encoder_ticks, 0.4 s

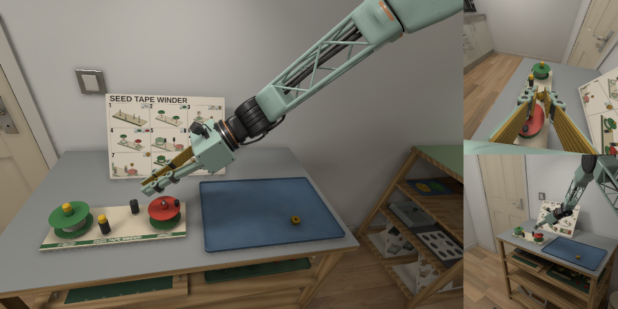R joints 36 53 89 102 34 49, 1006 -490 132, 81 8 -58, 9 -100 -1, 17. Torso joints 143. Base. Camera 908 -19 560, -20 -80 -56, -98 17 10
2462,2647,3059,3203,2432,2611,17,143,0,0,2048

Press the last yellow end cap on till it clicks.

2445,2691,2991,3218,2414,2623,0,143,0,0,2048
